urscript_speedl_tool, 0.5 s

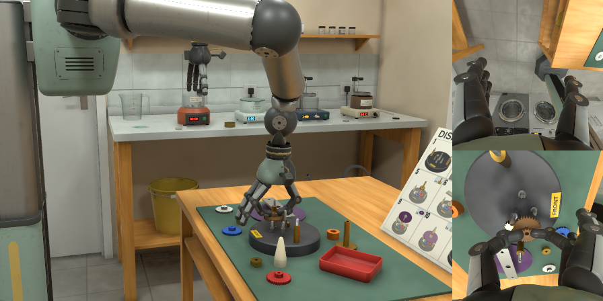R 117 406 1088, -4 100 -2, -97 -5 -26, 9, tips 0 -15 128, 23 84 142, 0 12 130, -23 81 144. L -91 154 1671, 0 100 0, 28 0 -96, 126, tips 0 76 145, 23 -74 147, 0 -74 147, -23 -74 147. Base. Camera 1320, 0 22 98, 100 -1 0

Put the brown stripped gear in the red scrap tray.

speedl(in_tool([0.070, -0.027, -0.125, -0.01, -0.01, 0.12]), a=5) # right
rq_move(255) # right
set_thumb([0.000, 0.000, 0.000]) # right
set_index([0.000, -0.006, 0.004]) # right
set_middle([0.000, 0.000, 0.000]) # right
set_ring([0.000, 0.000, 0.000]) # right
speedl(in_tool([0.000, -0.001, 0.000, 0.00, 0.00, 0.00]), a=5) # left
rq_move(0) # left
set_thumb([0.000, 0.000, 0.000]) # left
set_index([0.000, 0.000, 0.000]) # left
set_middle([0.000, 0.000, 0.000]) # left
set_ring([0.000, 0.000, 0.000]) # left
set_base([0.000, 0.000, 0.000])
